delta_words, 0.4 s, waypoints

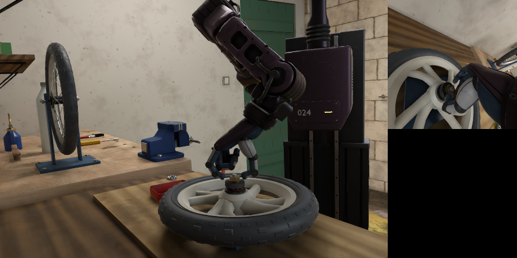R 64 173 573, 0 100 0, -98 0 19, 17, tips 14 18 91, 14 60 92, 5 36 62, -8 34 56, -18 33 50. Base. Camera 278, -1 12 99, 100 6 0

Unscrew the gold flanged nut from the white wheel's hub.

R right 2 near 1 cw 8 close 1t500500500i501500500m500500500r500500500l500500500 B500500500
